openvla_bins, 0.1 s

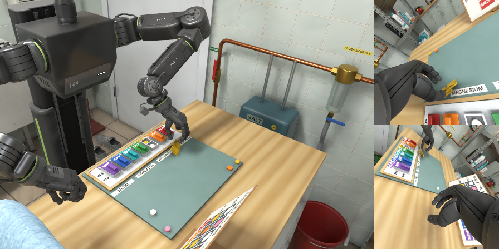R -285 177 724, -5 82 57, 92 -18 36, 23, tips 13 21 105, 20 57 106, 6 57 105, -8 33 55, -18 33 50. L -38 47 1051, -5 82 57, -97 -18 17, 23, tips 12 -21 105, 20 -57 106, 6 -57 106, -8 -34 55, -19 -34 49. Base. Camera 699, 5 -82 -57

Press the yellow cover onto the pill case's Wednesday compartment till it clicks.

128 128 128 128 128 128 75 128 128 128 128 128 128 128 128 128 128 128 128 128 128 128 127 133 133 128 128 128 74 128 128 128 128 128 128 128 128 128 128 128 128 128 128 128 128 128 128
